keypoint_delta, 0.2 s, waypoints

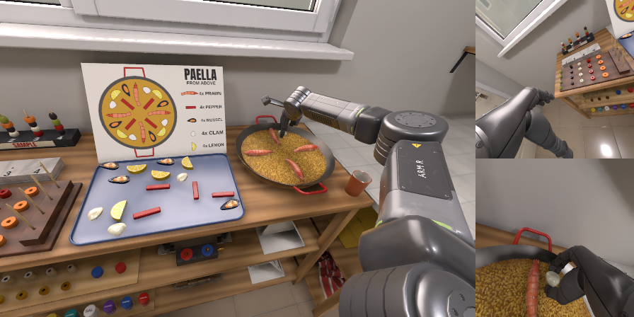R 228 438 706, 2 100 8, 25 -9 96, 29, tips 15 24 125, 24 66 126, 6 69 126, -10 43 56, -22 42 51. L -545 239 -45, 0 100 0, 62 0 -78, 96, tips 15 12 123, 21 -106 124, 4 -106 125, -13 -107 122, -28 -104 102. Base. Head -39 34. Camera 480, 6 65 76, 100 -10 0

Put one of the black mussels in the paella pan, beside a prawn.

R500500500496501487503499513t500494499i500509499m500506499r500498504l500498504 L500500500500500500500500500 B500500500 E501500
